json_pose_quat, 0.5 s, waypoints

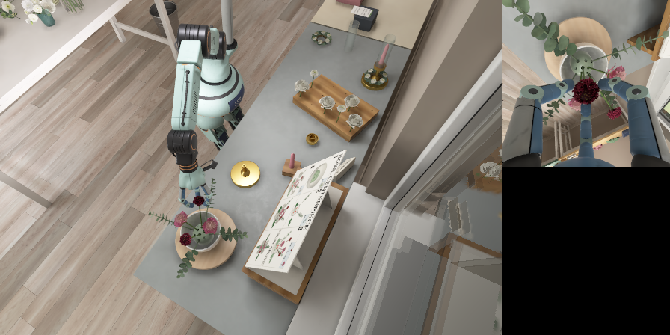R 319 -628 244, 20 -32 -93, 59 -72 37, 40, tips 0 -29 146, 26 14 146, -22 12 145. Base. Camera 760 -884 1236, -30 40 -87, 87 49 -7
{"arm": {"position": [0.319, -0.628, 0.244], "rotation": [0.187, 0.925, 0.327, 0.043], "gripper": 0.040, "thumb": [0.000, -0.029, 0.146], "index": [0.026, 0.014, 0.146], "middle": [-0.022, 0.012, 0.145]}, "base": [0.000, 0.000, 0.000]}

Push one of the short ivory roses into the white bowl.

{"arm": {"position": [0.320, -0.629, 0.241], "rotation": [0.188, 0.925, 0.327, 0.043], "gripper": 0.055, "thumb": [0.000, -0.036, 0.146], "index": [0.030, 0.017, 0.146], "middle": [-0.031, 0.018, 0.146]}}
